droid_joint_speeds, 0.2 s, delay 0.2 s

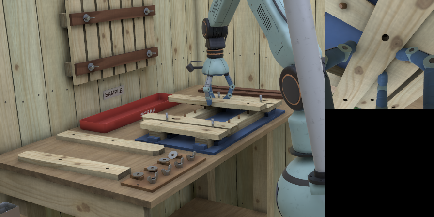R joints 44 24 96 11 53 49, 357 -344 75, 0 2 -100, -14 -99 -2, 59, tips 0 -46 147, 25 21 145, -25 21 145. Torso joints 167. Base. Camera -271 1234 467, 46 -86 -24, -89 -46 -6

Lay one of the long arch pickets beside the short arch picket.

[-0.02, 0.01, 0.00, -0.03, -0.01, 0.03, 0.69, 0.000, 0.000, 0.000, 0.000, 0.000, 0.000, 0.000, 0.000, 0.000, 0.000, 0.000, 0.000, 0.00]
